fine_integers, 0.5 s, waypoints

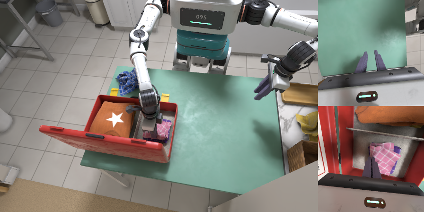R 670 -96 59, 16 2 -99, -98 -11 -16, 3. L 406 313 162, 2 -21 -98, -99 -11 0, 26. Base. Camera 979 109 932, -46 -23 -86, -29 95 -9
66995,-9583,5885,-22433,20142,-1530,271,40564,31349,16171,22298,-19953,2320,2647,0,0,0

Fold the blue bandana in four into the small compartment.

66988,-9586,5495,-22437,20146,-1536,2371,40570,31349,16170,22297,-19953,2319,2647,15,-8,-2
